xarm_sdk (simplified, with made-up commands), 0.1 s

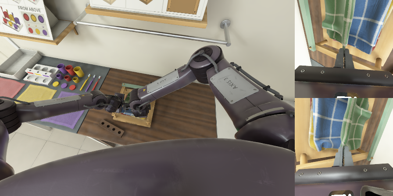R 461 -35 884, 50 -12 -86, 86 -4 51, 2. L 510 103 884, 50 -10 -86, -81 30 -51, 2. Base. Head -8 60. Camera 123 -9 1581, 49 -7 -87, -14 -99 0
right.set_servo_cartesian([461.3, -34.9, 883.6, 149.3, 4.7, 84.2])
right.set_gripper_position(19)
left.set_servo_cartesian([509.7, 103.1, 884.2, -149.3, 3.7, -108.0])
left.set_gripper_position(14)
base.move(0.0, 0.0, 0.0)
head.move(-7.9, 60.1)

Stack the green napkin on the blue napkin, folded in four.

right.set_servo_cartesian([449.1, -30.3, 872.7, 148.4, 3.9, 83.1])
right.set_gripper_position(25)
left.set_servo_cartesian([498.5, 107.3, 872.8, -148.4, 3.7, -107.4])
left.set_gripper_position(22)
